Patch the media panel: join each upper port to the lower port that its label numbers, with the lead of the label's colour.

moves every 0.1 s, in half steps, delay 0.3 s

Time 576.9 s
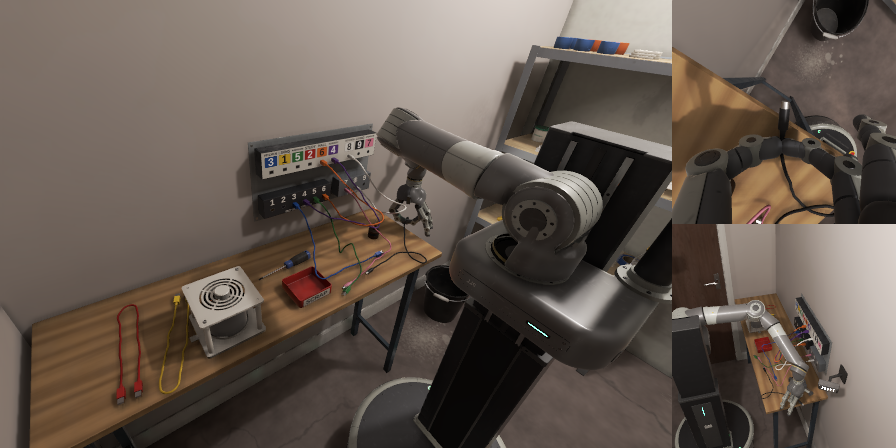C533 R587673532502600499592498462000t500486658i530597675m500505661r470595676e546557454

R527528495500504500500
R510528497
R503516499
hold
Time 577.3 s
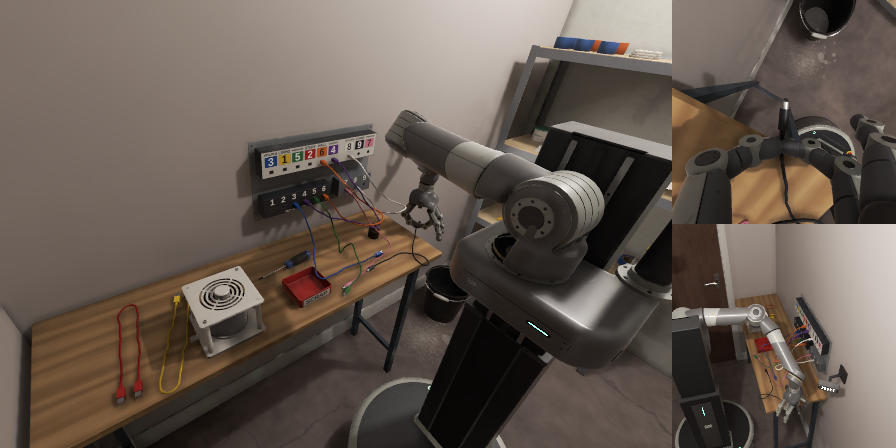C533 R599677530502600499591498458000t500486658i530595676m500505661r470595676e552559457

hold
hold
hold
Rt500520486i500502499m500470476r500501499
Rt500510492i500512494m500484487r500511494
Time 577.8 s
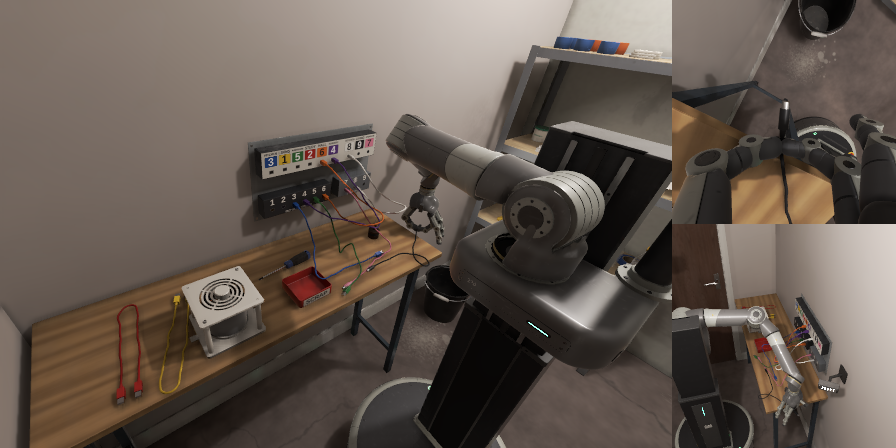C533 R599681530502600499590498457000t500486658i530594677m500505661r470595676e553562458

Rt500497497i500524486m500505496r500523486
Rt500490500i500522486m500516500r500522487
Rt500489500i500519486m500517500r500516489
Rm500514502r500511492
Rt500496500i500509492m500505500r500507494
